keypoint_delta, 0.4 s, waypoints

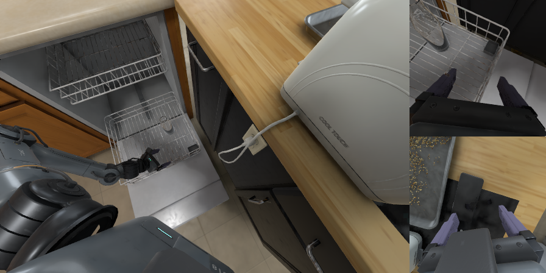R 605 170 -38, 14 97 19, 80 -1 -59, 94. L -248 794 178, 43 78 45, 70 3 -72, 94. Base. Camera 1165, 0 93 36, 100 0 0

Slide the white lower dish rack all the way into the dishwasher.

R500499500 L527500435462526427513529464 B500500500
